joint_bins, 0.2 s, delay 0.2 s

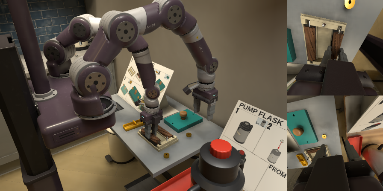R joints 5 40 28 77 0 34 -6, 511 -228 164, 1 0 -100, 2 -100 0, 64. L joints -43 56 26 84 12 17 -55, 332 -82 43, -8 -1 -100, -100 -6 8, 26. Torso joints 819. Base. Camera -107 -775 673, 45 76 -46, 85 -53 -5

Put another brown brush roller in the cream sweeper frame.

128 128 128 128 128 128 128 174 128 131 128 125 129 127 127 47 128 128 128 128
